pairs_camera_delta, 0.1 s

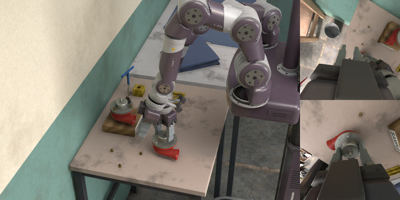R 55 135 1828, 4 81 58, -70 -39 59, 54. L -28 109 1659, -35 75 57, 4 -59 81, 27. Base. Camera 1269, -3 -81 -59

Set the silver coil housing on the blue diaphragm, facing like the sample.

R: position x=+0 y=+2 z=+2 rotation rx=+0.0 ry=+0.0 rz=-0.1 grip=+12 | L: position x=+0 y=+0 z=+0 rotation rx=+0.0 ry=+0.0 rz=+0.0 | base forward=+0 left=+0 turn_left=+0.0
